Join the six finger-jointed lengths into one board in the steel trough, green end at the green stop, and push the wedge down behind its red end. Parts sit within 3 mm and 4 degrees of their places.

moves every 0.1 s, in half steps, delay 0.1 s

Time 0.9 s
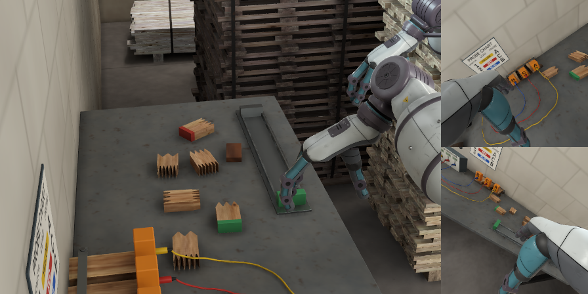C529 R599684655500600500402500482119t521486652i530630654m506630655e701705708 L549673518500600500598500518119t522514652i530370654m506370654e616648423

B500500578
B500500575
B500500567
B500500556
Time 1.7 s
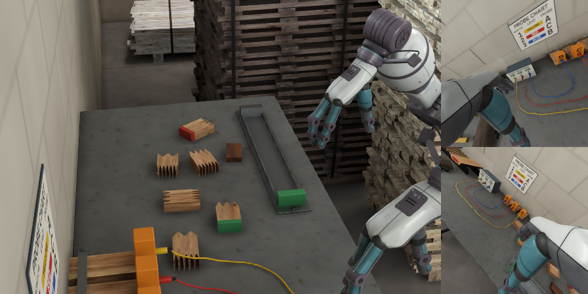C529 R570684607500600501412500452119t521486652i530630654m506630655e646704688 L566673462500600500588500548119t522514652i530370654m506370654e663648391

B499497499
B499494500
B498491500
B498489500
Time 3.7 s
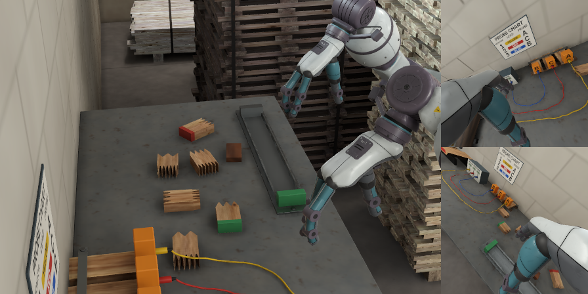C529 R557684648500600500412500452119t521486652i530630654m506630655e633705729 L554673503500600500588500548119t522514652i530370654m506370654e651648432

B491459500
B491457500
B491457500
B491456500
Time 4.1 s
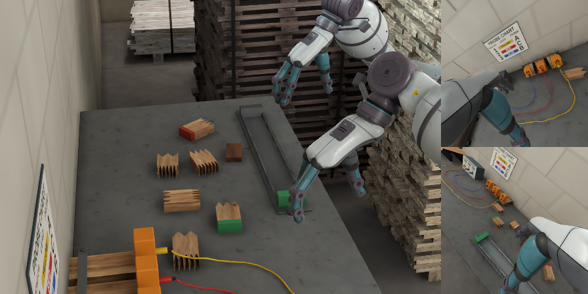C529 R552684667500600500412500452119t521486652i530630654m506630655e628705745 L548673521500600500588500548119t522514652i530370654m506370654e647648448

B491456500
B491456500
B491457500
B491457500
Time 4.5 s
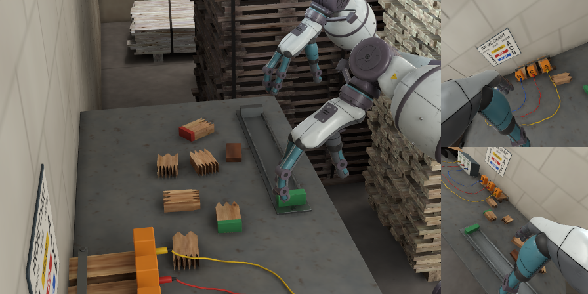C529 R547684684500600500412500452119t521486652i530630654m506630655e623705762 L543673539500600500588500548119t522514652i530370654m506370654e641648465

B491457500
B491457500
B491457500
B491458500
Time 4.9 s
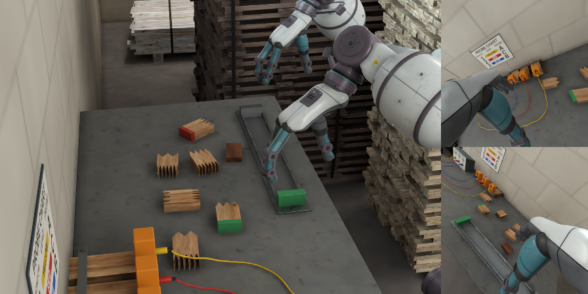C529 R542684699500600500412500452119t521486652i530630654m506630655e618705779 L539673553500600500588500548119t522514652i530370654m506370654e636648482

B492459500
B492461500
B492462500
B492463500
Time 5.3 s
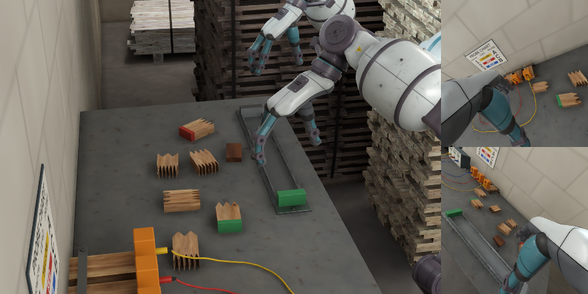C529 R537684717500600500412500452119t521486652i530630654m506630655e613705796 L533673571500600500588500548119t522514652i530370654m506370654e631648499

B493464500
B493466500
B493468500
B493470500
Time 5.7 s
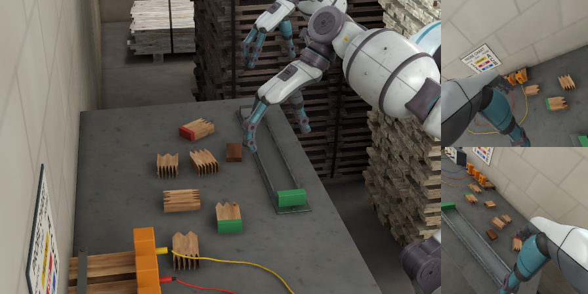C529 R533684729500600500412500452119t521486652i530630654m506630655e609705810 L530673584500600500588500548119t522514652i530370654m506370654e627648513

B494472500
B495473500
B495475500
B495477500
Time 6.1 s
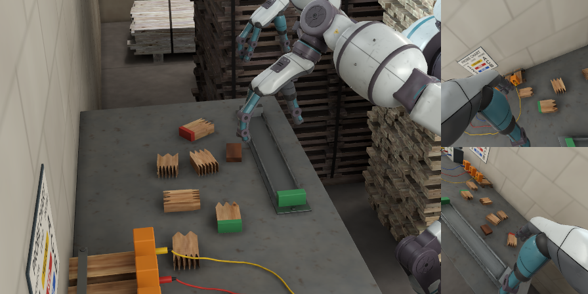C529 R530684742500600500412500452119t521486652i530630654m506630655e606705821 L526673596500600500588500548119t522514652i530370654m506370654e624648524

B496480500
B497483500
B497485500
B497487500
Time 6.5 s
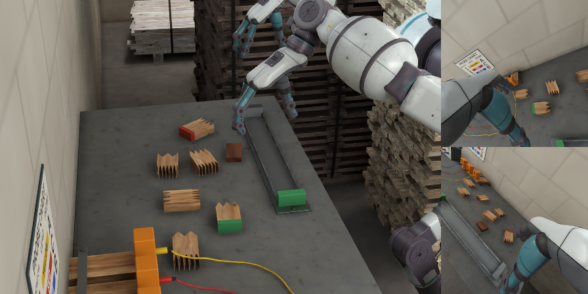C529 R527684750500600500412500452119t521486652i530630654m506630655e603705829 L524673604500600500588500548119t522514652i530370654m506370654e621648532

B498489500
B498492500
B499495500
B499497500
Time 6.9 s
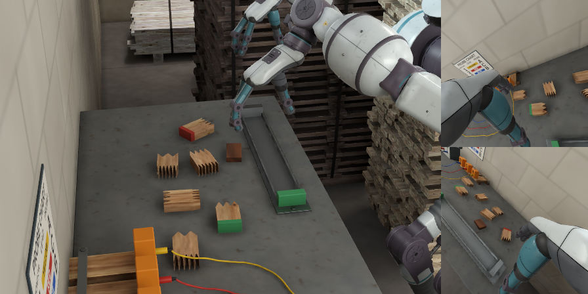C529 R526684754500600500412500452119t521486652i530630654m506630655e602705834 L522673608500600500588500548119t522514652i530370654m506370654e620648537

hold
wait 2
Li499500500m500502500
Li497500500m500524498
Li495500500m500553482
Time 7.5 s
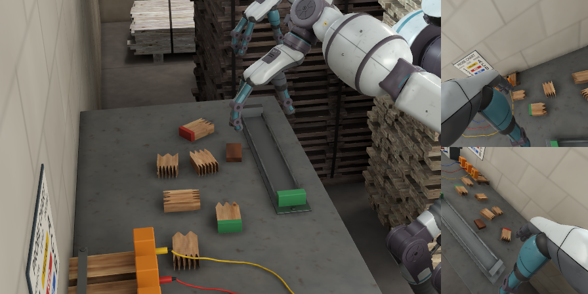C529 R526684754500600500412500452119t521486652i530630654m506630655e602705835 L522673609500600500588500548119t522514652i530370654m506370654e620648538

Li493500499m502566454
Lm503547449
Lm502520464
hold
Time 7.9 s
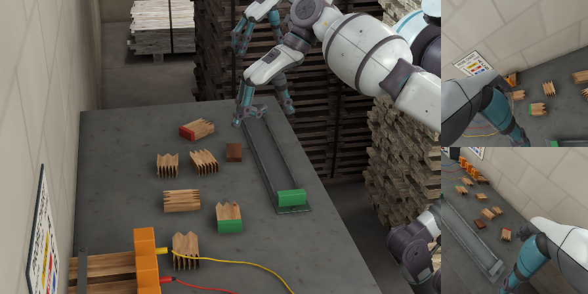C529 R526684754500600500412500452119t521486652i530630654m506630655e602705835 L522673609500600500588500548086t522514652i523374654m508441612e620648538

Lm500502492
Li500501500m500501494
L490514498500502500500t500497501i500504501
L475536496500506500500t500493501i500506500
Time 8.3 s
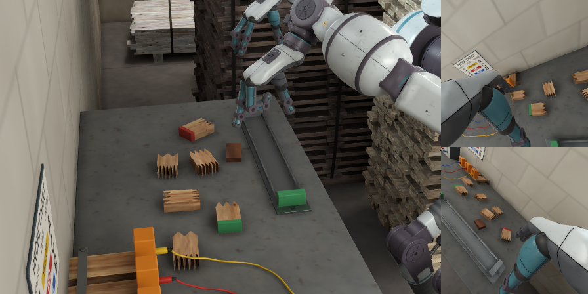C529 R526684754500600500412500452119t521486652i530630654m506630655e602705835 L522673609500600500588500548083t522514652i522376654m508446594e620648538

L457562490500514500500t500490501i499506499
L445580490500520500500t499489501i499507499e490548495
Re500500500 L441594488500524500500t500490500i500508499e492558494
L444600491501528501500t500490500i500504500e493562493
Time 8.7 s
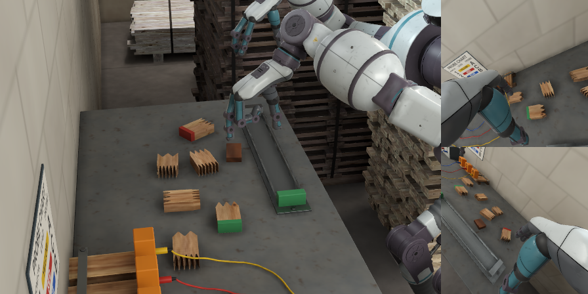C529 R526684754500600500412500452119t521486652i530630654m506630655e602704835 L515684607501600500591500541067t521503653i521386655m508446593e618655537

L450610489501528501500t500496500i500504500e496574490
L454604490501528501500t500496500e502564490
L465608491501526501500t500499500e505564490
L476602494501522501500t500492500i500508500m500500498
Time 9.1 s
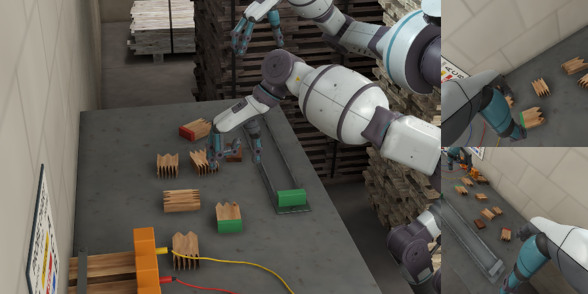C529 R526684754500600500412500452119t521486652i530630654m506630655e602704835 L505701606501600500597499525056t521495653i521391655m508446593e616667536

L486588496501516501500t500499500i500501500m500499500
L493572498500510503500t500497500i500502500
L499548501t500501500i500496500m500500501
L501522501
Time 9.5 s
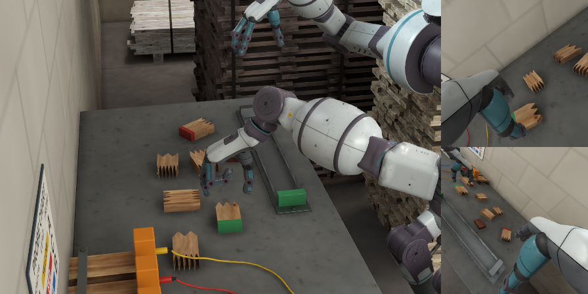C529 R526684754500600500412500452119t521486652i530630654m506630655e602704835 L501722604501600500599499511051t522491654i521395655m508445592e617678535

L501504501501500501500
hold
hold
L501520499t500499500i500501500
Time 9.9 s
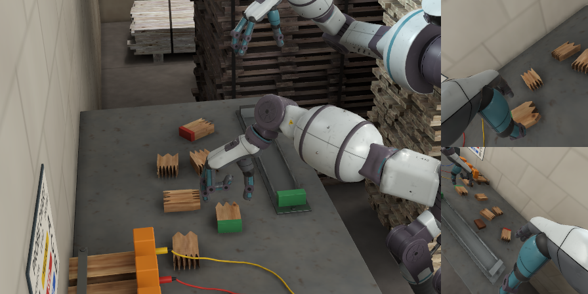C529 R526684754500600500412500452119t521486652i530630654m506630655e602704835 L501725605500600500600500510052t522491654i521393655m508446593e617680535

L501538499t500495500i500505500e503514497
L501552499t500492500i500508500e503520497
L501548499t500489500i500510500e501520499
L503540500t500490500i501510500
